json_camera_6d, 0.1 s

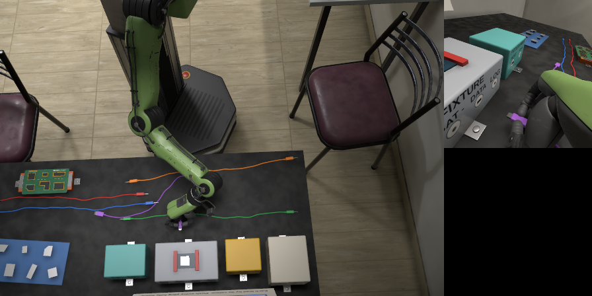R -142 266 1459, -1 69 72, -99 7 -8, 0, tips 19 35 106, 19 57 107, 7 45 63, -10 43 56. Base. Camera 1471, -2 -37 -93
{"arm": {"position": [-0.142, 0.266, 1.459], "rotation": [0.105, 0.716, -0.690, -0.994, 0.071, -0.078], "gripper": 0.000, "thumb": [0.019, 0.035, 0.106], "index": [0.019, 0.057, 0.107], "middle": [0.007, 0.045, 0.063], "ring": [-0.010, 0.043, 0.056]}, "base": [0.000, 0.000, 0.000]}

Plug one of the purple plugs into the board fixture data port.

{"arm": {"position": [-0.142, 0.255, 1.478], "rotation": [0.099, 0.722, -0.685, -0.995, 0.062, -0.078], "gripper": 0.000, "thumb": [0.021, 0.052, 0.097], "index": [0.023, 0.040, 0.094], "middle": [0.007, 0.044, 0.063], "ring": [-0.010, 0.043, 0.055]}, "base": [0.000, 0.000, 0.000]}
